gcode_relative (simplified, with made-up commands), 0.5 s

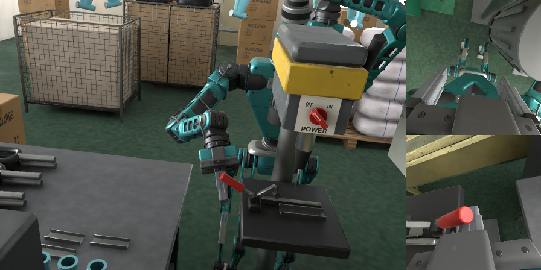R 670 -204 32, 76 21 -62, 11 -97 -20, 0. L 281 42 295, 0 0 -100, 0 -100 0, 94. Camera 1411 -221 525, -91 -6 -41, -10 99 8

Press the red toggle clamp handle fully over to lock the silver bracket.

T1 G91 G1 X-0.2 Y38.6 Z50.6 A0.0 B0.0 C0.0 S0.2
